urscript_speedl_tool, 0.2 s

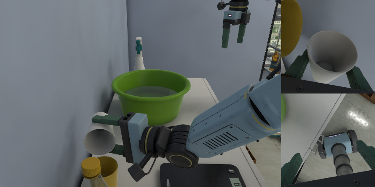R 363 205 909, 0 100 0, 74 0 67, 110. L -103 326 470, -91 10 40, -10 -99 3, 68. Camera 1345, -1 42 91, 100 2 0

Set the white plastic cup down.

speedl(in_tool([0.000, 0.000, 0.000, 0.00, 0.00, 0.00]), a=5) # right
rq_move(0) # right
speedl(in_tool([-0.027, -0.018, 0.014, 0.39, 0.05, 0.63]), a=5) # left
rq_move(121) # left
